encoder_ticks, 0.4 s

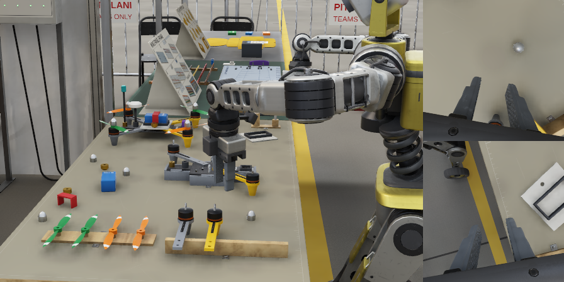R joints 113 103 -114 111 -83 90 -86, 292 -448 96, -1 21 -98, 100 9 1, 36. L joints 107 72 -114 121 -86 74 -88, 366 273 95, 2 -13 -99, -69 71 -11, 36. Torso joints 421. Base. Camera 32 1699 619, 24 -93 -28, -97 -25 0
3336,3225,756,3314,1100,3070,1067,36,3263,2864,754,3429,1074,2895,1043,36,421,0,0,2048

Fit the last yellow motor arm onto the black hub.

3336,3224,756,3314,1099,3069,1067,36,3256,3040,777,3324,1109,2945,1220,36,421,0,0,2048
